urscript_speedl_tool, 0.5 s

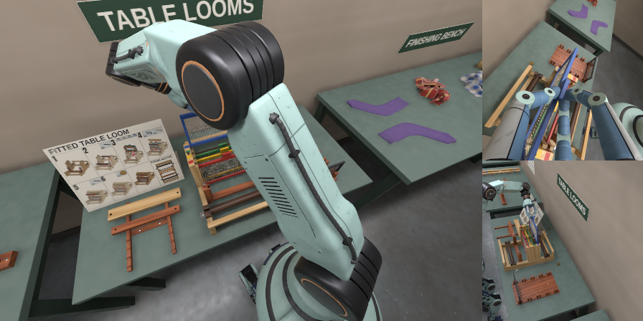R -94 381 508, 70 65 30, 39 1 -92, 2, tips 0 -12 146, 5 6 143, -5 6 144. Base. Head -31 54. Camera 779, 0 81 59, 100 0 0

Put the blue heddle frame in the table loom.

speedl(in_tool([-0.079, 0.002, 0.064, 0.01, 0.02, -0.02]), a=5)
rq_move(223)
set_thumb([0.000, 0.000, 0.000])
set_index([0.000, 0.000, 0.000])
set_middle([0.000, 0.000, 0.000])
set_base([0.000, 0.000, 0.000])
set_head([0.00, 0.00])
